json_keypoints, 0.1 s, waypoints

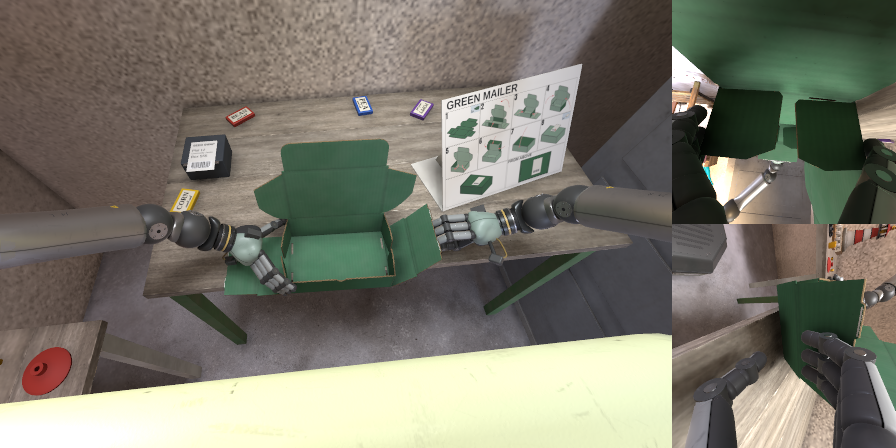R 456 -283 868, 3 88 -48, 2 48 88, 40, tips 0 -29 145, 23 28 147, 0 28 146, -23 28 146. L 465 70 852, -4 -80 -59, 100 -3 -3, 126, tips 0 95 131, 23 -87 137, 0 -91 135, -23 -94 134. Base. Head -6 58. Camera 123 -8 1539, 52 -5 -85, -10 -99 0
{"right": {"points": [453.3, -388.2, 925.5, 455.8, -297.2, 841.9, 457.0, -268.7, 894.1], "thumb": [0.0, -29.4, 145.0], "index": [23.0, 28.3, 146.8], "middle": [0.0, 27.8, 146.3], "ring": [-23.0, 27.8, 146.3]}, "left": {"points": [470.1, 166.4, 923.5, 538.4, 68.1, 849.8, 392.4, 71.8, 854.6], "thumb": [0.0, 95.2, 131.2], "index": [23.0, -87.3, 137.1], "middle": [0.0, -90.5, 135.1], "ring": [-23.0, -94.1, 133.8]}, "base": [0.0, 0.0, 0.000], "head": [-0.100, 1.018]}

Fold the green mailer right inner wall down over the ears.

{"right": {"points": [452.8, -369.6, 939.7, 455.2, -279.7, 853.9, 456.5, -248.7, 910.9], "thumb": [0.0, -32.4, 145.0], "index": [23.0, 31.3, 146.8], "middle": [0.0, 30.8, 146.3], "ring": [-23.0, 30.8, 146.3]}, "left": {"points": [469.7, 166.4, 923.3, 537.7, 67.5, 850.4, 391.8, 72.3, 854.1], "thumb": [0.0, 94.0, 131.5], "index": [23.0, -87.3, 137.0], "middle": [0.0, -89.1, 135.8], "ring": [-23.0, -93.0, 134.5]}, "base": [0.5, 0.4, 0.000], "head": [-0.103, 1.018]}
